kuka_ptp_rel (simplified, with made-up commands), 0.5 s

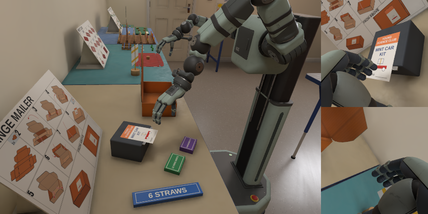R joints 150 100 40 129 48 9 -85, 449 -312 976, 28 13 -95, 88 37 30, 70, tips 12 -2 104, 18 80 105, 3 81 105, -11 81 103. L joints 137 24 15 115 40 17 15, 517 312 923, 3 3 -100, -85 -53 -4, 68, tips 13 1 105, 17 -80 105, 3 -80 105, -11 -81 102. Torso joints 718. Base. Camera 608 929 1318, -10 -86 -50, -99 10 4

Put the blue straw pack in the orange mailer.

R: PTP_REL {A1 0.02, A2 0.06, A3 0.06, A4 0.08, A5 0.08, A6 0.03, A7 0.02}
R: GRIP(70.5)
L: PTP_REL {A1 -2.50, A2 1.35, A3 -3.53, A4 -9.82, A5 6.98, A6 -7.83, A7 10.97}
L: GRIP(67.8)
L: SET_thumb({thumb_x 0.0, thumb_y 3.7, thumb_z 0.0})
L: SET_index({index_x 0.0, index_y -1.0, index_z 0.0})
L: SET_ring({ring_x 0.1, ring_y 1.6, ring_z -0.1})
